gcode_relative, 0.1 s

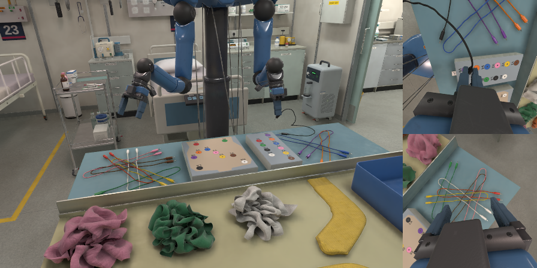R 430 -531 223, 44 -40 -80, -67 -74 0, 94. L 446 158 159, 21 7 -98, 95 -24 19, 10. Base. Camera 1573 -434 630, -89 17 -42, 20 98 -3

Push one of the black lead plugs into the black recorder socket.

T2 G91 G1 X10.2 Y-9.0 Z1.9 A3.4 B0.2 C-1.7 S0.0
